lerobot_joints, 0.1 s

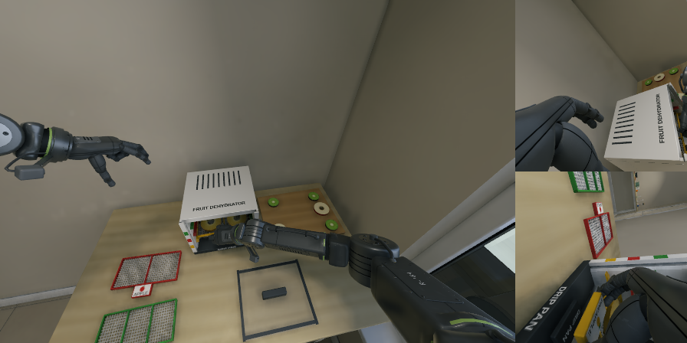R joints 49 15 -87 83 36 -27 -30, 495 110 74, 58 12 -80, -15 99 4, 54, tips 12 4 104, 20 71 105, 6 71 105, -9 36 47, -18 35 42. L joints 92 83 -78 112 111 -56 -20, 482 297 422, 14 -15 -98, -68 70 -21, 77, tips 13 6 104, 20 -84 105, 5 -84 105, -8 -33 55, -18 -33 50. Torso joints 921. Base. Camera 138 -1 718, 74 -3 -67, -4 -100 0
{"right_j1.pos": 48.6, "right_j2.pos": 15.4, "right_j3.pos": -86.7, "right_j4.pos": 82.6, "right_j5.pos": 35.6, "right_j6.pos": -26.9, "right_j7.pos": -30.1, "right_grip.pos": 67, "right_thumb_x.pos": 12.0, "right_thumb_y.pos": 4.5, "right_thumb_z.pos": 104.5, "right_index_x.pos": 20.4, "right_index_y.pos": 70.9, "right_index_z.pos": 105.5, "right_middle_x.pos": 5.8, "right_middle_y.pos": 71.0, "right_middle_z.pos": 105.1, "right_ring_x.pos": -8.6, "right_ring_y.pos": 35.9, "right_ring_z.pos": 46.8, "right_little_x.pos": -18.4, "right_little_y.pos": 35.2, "right_little_z.pos": 42.5, "left_j1.pos": 92.2, "left_j2.pos": 83.1, "left_j3.pos": -78.4, "left_j4.pos": 111.5, "left_j5.pos": 111.1, "left_j6.pos": -55.8, "left_j7.pos": -20.4, "left_grip.pos": 95, "left_thumb_x.pos": 13.0, "left_thumb_y.pos": 5.6, "left_thumb_z.pos": 104.5, "left_index_x.pos": 19.8, "left_index_y.pos": -83.5, "left_index_z.pos": 105.3, "left_middle_x.pos": 5.4, "left_middle_y.pos": -83.8, "left_middle_z.pos": 105.4, "left_ring_x.pos": -8.0, "left_ring_y.pos": -33.4, "left_ring_z.pos": 55.4, "left_little_x.pos": -18.0, "left_little_y.pos": -32.6, "left_little_z.pos": 49.7, "t1.pos": 920.6, "forward.pos": 0.0, "left.pos": 0.0, "turn_left.pos": 0.0}

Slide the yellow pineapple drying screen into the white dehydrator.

{"right_j1.pos": 48.9, "right_j2.pos": 15.2, "right_j3.pos": -86.9, "right_j4.pos": 81.6, "right_j5.pos": 35.8, "right_j6.pos": -25.8, "right_j7.pos": -30.7, "right_grip.pos": 48, "right_thumb_x.pos": 13.1, "right_thumb_y.pos": 15.5, "right_thumb_z.pos": 104.5, "right_index_x.pos": 19.8, "right_index_y.pos": 66.5, "right_index_z.pos": 105.4, "right_middle_x.pos": 5.6, "right_middle_y.pos": 64.5, "right_middle_z.pos": 103.9, "right_ring_x.pos": -8.7, "right_ring_y.pos": 36.1, "right_ring_z.pos": 46.5, "right_little_x.pos": -17.8, "right_little_y.pos": 34.4, "right_little_z.pos": 43.2, "left_j1.pos": 92.2, "left_j2.pos": 83.1, "left_j3.pos": -78.5, "left_j4.pos": 111.5, "left_j5.pos": 111.1, "left_j6.pos": -55.8, "left_j7.pos": -20.4, "left_grip.pos": 95, "left_thumb_x.pos": 13.2, "left_thumb_y.pos": 6.2, "left_thumb_z.pos": 104.1, "left_index_x.pos": 19.8, "left_index_y.pos": -84.3, "left_index_z.pos": 105.3, "left_middle_x.pos": 5.4, "left_middle_y.pos": -84.2, "left_middle_z.pos": 105.4, "left_ring_x.pos": -8.0, "left_ring_y.pos": -33.7, "left_ring_z.pos": 54.8, "left_little_x.pos": -18.0, "left_little_y.pos": -32.9, "left_little_z.pos": 49.7, "t1.pos": 920.6, "forward.pos": 0.0, "left.pos": 0.0, "turn_left.pos": 0.0}
